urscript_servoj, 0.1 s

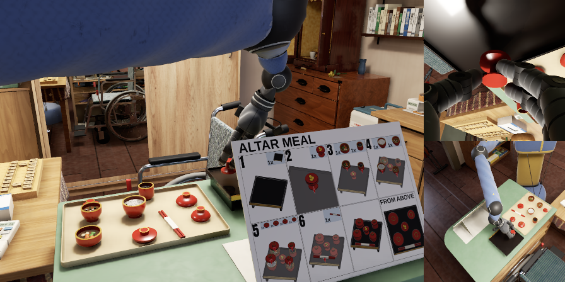R joints 95 25 -109 51 -71 39 -74, 996 -210 112, -9 43 -90, -97 -24 -1, 21, tips 0 -26 177, 15 11 179, -15 24 178. Torso joints 683. Base. Camera 117 -638 502, 83 46 -33, 49 -87 0
servoj([1.6496, 0.4398, -1.9108, 0.8854, -1.2308, 0.6871, -1.2891])
rq_move(220)
set_thumb([0.000, -0.026, 0.177])
set_index([0.015, 0.011, 0.179])
set_middle([-0.015, 0.024, 0.178])
set_torso([0.683])
set_base([0.000, 0.000, 0.0000])

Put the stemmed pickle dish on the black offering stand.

servoj([1.6512, 0.5300, -1.8251, 1.1269, -1.2089, 0.4962, -1.2371])
rq_move(248)
set_thumb([0.000, -0.019, 0.175])
set_index([0.015, 0.008, 0.176])
set_middle([-0.015, 0.021, 0.177])
set_torso([0.692])
set_base([0.000, 0.000, 0.0003])
